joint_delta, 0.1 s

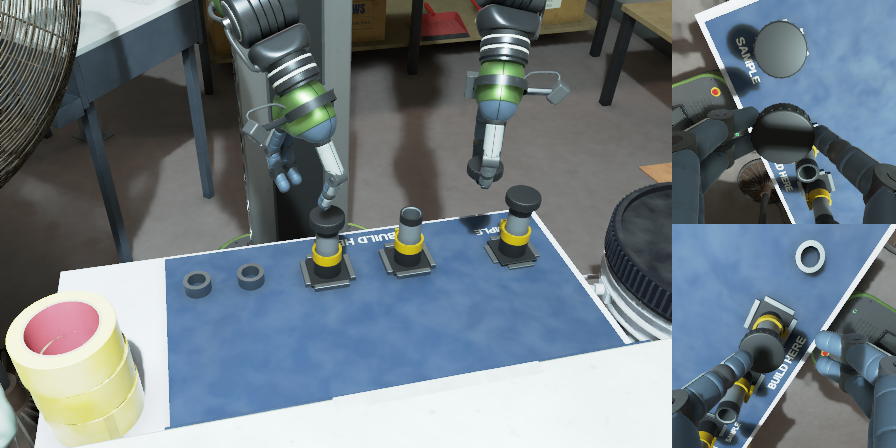R joints -15 2 90 15 -53 157, 523 -82 151, 1 0 -100, -84 -55 -1, 49, tips 0 -33 145, 12 32 146, -12 33 147. L joints -4 1 92 14 -56 157, 536 165 161, 0 1 -100, 92 -40 0, 40, tips 0 29 145, 12 -27 146, -12 -28 146. Torso joints 821. Base. Camera 1228 -201 663, -76 17 -63, 22 98 0

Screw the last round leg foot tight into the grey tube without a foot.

R564437592509461490502t500499501i500501500m500501500 L416520453461539571485t500490498i500507499m500510497 B500500500
